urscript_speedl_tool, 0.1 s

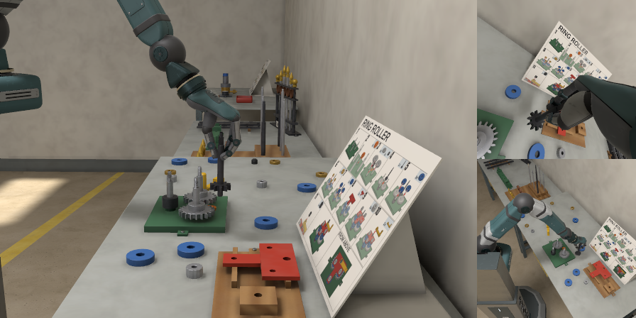R -33 241 1069, 0 100 0, 96 0 -28, 5, tips 15 32 124, 25 51 126, 6 53 125. Base. Camera 437, 0 23 97, 100 -1 0

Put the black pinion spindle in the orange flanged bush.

speedl(in_tool([0.214, -0.095, -0.012, 0.00, -0.01, -0.35]), a=5)
rq_move(255)
set_thumb([0.000, 0.000, 0.000])
set_index([0.000, 0.000, 0.000])
set_middle([0.000, 0.000, 0.000])
set_base([0.000, 0.000, 0.00])
